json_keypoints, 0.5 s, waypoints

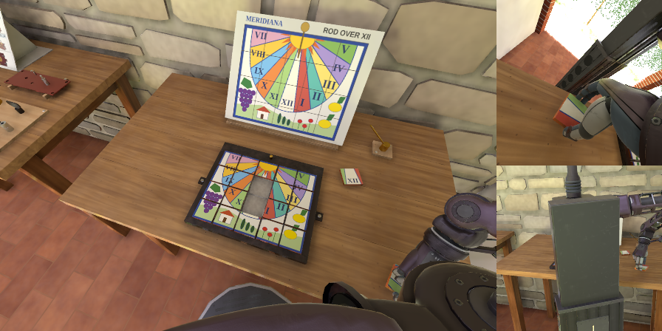R 116 -356 897, 0 0 -100, -67 75 1, 52, tips 13 7 105, 20 71 105, 5 72 105, -8 36 47, -19 35 42. Base. Camera 119 -17 1432, 55 -11 -83, -19 -98 0
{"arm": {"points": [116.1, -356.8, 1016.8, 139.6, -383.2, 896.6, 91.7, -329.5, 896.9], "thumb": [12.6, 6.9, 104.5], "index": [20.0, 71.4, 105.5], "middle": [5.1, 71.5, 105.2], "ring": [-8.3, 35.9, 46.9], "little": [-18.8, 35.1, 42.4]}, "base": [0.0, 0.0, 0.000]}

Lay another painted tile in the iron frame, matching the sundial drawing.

{"arm": {"points": [206.1, -285.5, 1027.7, 216.6, -311.9, 907.7, 196.4, -258.9, 907.6], "thumb": [12.5, 14.8, 104.3], "index": [20.0, 67.4, 105.5], "middle": [5.2, 67.5, 105.1], "ring": [-8.4, 35.6, 46.6], "little": [-17.8, 35.1, 43.4]}, "base": [0.1, 0.0, 0.000]}
